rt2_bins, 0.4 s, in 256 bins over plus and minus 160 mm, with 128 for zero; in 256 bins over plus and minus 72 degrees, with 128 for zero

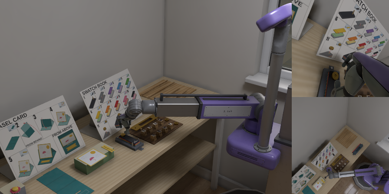R 634 454 63, 2 1 -100, 90 -44 2, 25, tips 16 18 106, 16 79 106, 7 36 86, -9 31 79, -18 32 70. Base. Camera -493 1775 1135, 53 -72 -45, -81 -59 0

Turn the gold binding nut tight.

0 127 128 190 144 107 126 159 128 125 131 128 130 131 128 128 128 128 128 128 128 128 128 128 128 128
